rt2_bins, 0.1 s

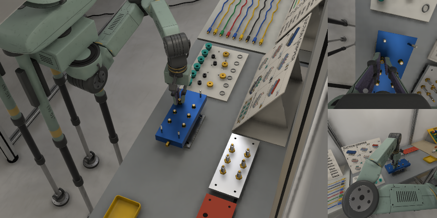R 537 114 946, 0 0 -100, 96 29 0, 10. Base. Camera 1073 -720 2029, -39 53 -75, 85 52 -8

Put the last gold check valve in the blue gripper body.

0 128 128 126 128 128 128 255 128 128 128
